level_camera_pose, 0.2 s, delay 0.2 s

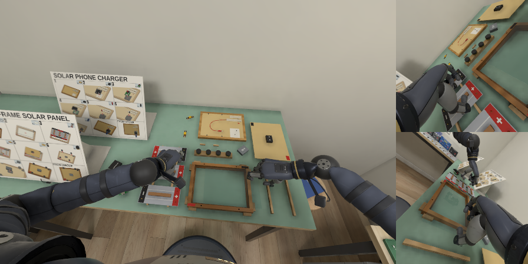R 223 613 242, -30 95 5, -94 -30 18, 26, tips 16 19 107, 16 75 108, 6 44 75, -10 40 66, -21 39 59. L -86 615 298, 5 100 6, -39 7 -92, 26, tips 16 -18 106, 16 -75 107, 6 -43 74, -10 -40 66, -21 -39 60. Base. Camera 678, 0 79 62, 100 0 0
R556653311470595505406470518026t500500500i500500500m500500500r500500500l500500500 L478654324505600506461507408026t500500500i500500500m500500500r500500500l500500500 B500500500

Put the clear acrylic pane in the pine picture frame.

R556654310469595506407469518026i500501500 L467653327501600501484501401026l499500500
